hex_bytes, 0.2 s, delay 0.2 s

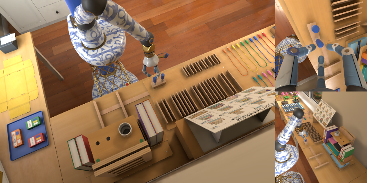R 15 984 576, 12 95 -27, -38 -21 -90, 36, tips 0 -26 146, 23 13 147, -23 13 147. Base. Camera 1129, -8 90 42, 100 9 0

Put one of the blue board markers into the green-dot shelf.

7FF7FE8457F880C7F2BDC800800800800800800800800800800800800
